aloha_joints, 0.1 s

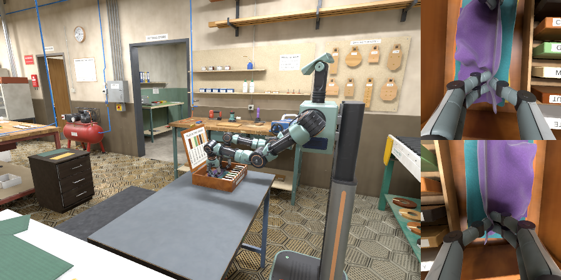R joints 41 -12 58 -1 -94 7, 634 -100 846, 8 15 -99, 100 0 8, 0, tips 0 -7 143, 12 6 145, -12 6 145. L joints 43 -11 55 11 -92 7, 636 59 856, 5 -34 -94, -100 1 -6, 0, tips 0 5 144, 12 -7 146, -12 -6 146. Torso joints 725. Base. Camera 44 1378 1458, 41 -88 -24, -91 -43 0
[0.748, -0.191, 0.953, 0.194, -1.609, 0.125, 0.00, 0.000, 0.005, 0.144, 0.012, -0.007, 0.146, -0.012, -0.006, 0.146, 0.714, -0.202, 1.013, -0.015, -1.639, 0.118, 0.00, 0.000, -0.007, 0.143, 0.012, 0.006, 0.145, -0.012, 0.006, 0.145, 0.725, 0.000, 0.000, 0.000]

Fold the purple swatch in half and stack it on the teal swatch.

[0.755, -0.201, 0.955, 0.165, -1.616, 0.134, 0.00, 0.000, -0.004, 0.139, 0.012, 0.001, 0.142, -0.012, 0.002, 0.142, 0.727, -0.211, 1.014, -0.041, -1.659, 0.122, 0.00, 0.000, -0.001, 0.140, 0.012, -0.001, 0.142, -0.012, 0.001, 0.143, 0.725, 0.000, 0.000, 0.000]
